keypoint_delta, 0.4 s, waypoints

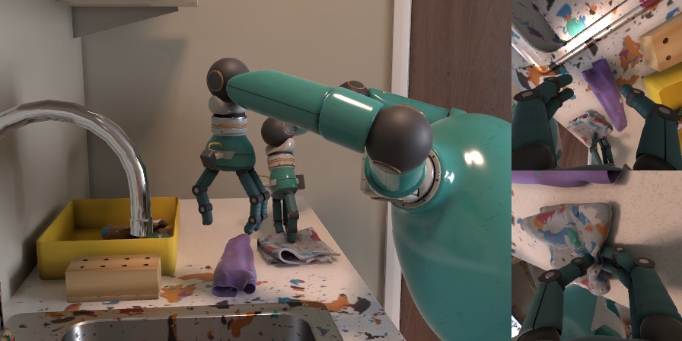R 70 387 1293, 10 91 -39, -21 40 89, 6, tips 0 -11 144, 12 12 145, -12 12 145. L -46 279 1033, -1 100 1, -88 -1 47, 69, tips 0 44 145, 12 -43 147, -12 -43 147. Base. Camera 412, 0 18 98, 100 1 0

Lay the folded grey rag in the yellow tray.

R500493498500503505502498494t500510496i500493497m500492497 L500500500496500502504500498t500500500m500499500 B500500500
